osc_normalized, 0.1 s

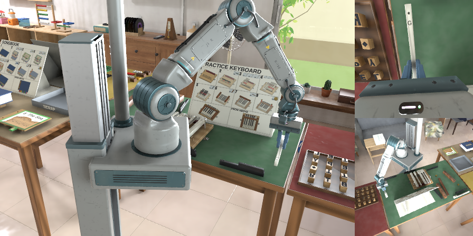R 538 170 837, 0 0 -100, -91 42 0, 11. Base. Camera 125 -851 1431, 0 90 -43, 100 1 2

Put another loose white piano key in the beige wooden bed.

[-0.128, 0.062, 0.074, 0.006, 0.002, 0.256, 1.00, 0.000, 0.000, 0.000]
